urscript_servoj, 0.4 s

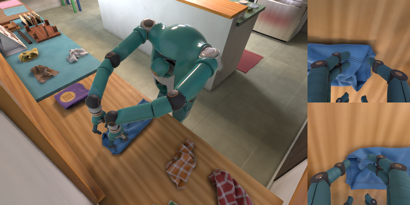R joints 85 16 -70 40 -99 80 32, 587 -31 850, 1 5 -100, -99 -13 -2, 36, tips 0 -27 146, 12 26 147, -12 26 147. L joints 89 30 -89 56 -82 72 49, 576 102 848, 1 -3 -100, 99 12 0, 36, tips 0 27 145, 12 -26 147, -12 -26 147. Torso joints 486. Base. Camera 789 613 1761, -46 -48 -74, -72 69 0
servoj([1.4781, 0.2744, -1.2145, 0.6941, -1.7267, 1.3992, 0.5596]) # right
rq_move(183) # right
set_thumb([0.000, -0.027, 0.146]) # right
set_index([0.012, 0.026, 0.147]) # right
set_middle([-0.012, 0.026, 0.147]) # right
servoj([1.5467, 0.5290, -1.5486, 0.9738, -1.4395, 1.2530, 0.8568]) # left
rq_move(183) # left
set_thumb([0.000, 0.027, 0.145]) # left
set_index([0.012, -0.026, 0.147]) # left
set_middle([-0.012, -0.026, 0.147]) # left
set_torso([0.486])
set_base([0.000, 0.000, 0.0000])

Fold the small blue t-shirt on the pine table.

servoj([1.4663, 0.2219, -1.2221, 0.6053, -1.7319, 1.3634, 0.5203]) # right
servoj([1.5248, 0.5066, -1.5545, 0.9441, -1.4482, 1.2329, 0.8453]) # left
set_thumb([0.000, 0.027, 0.146]) # left
set_index([0.012, -0.027, 0.147]) # left
set_middle([-0.012, -0.026, 0.146]) # left
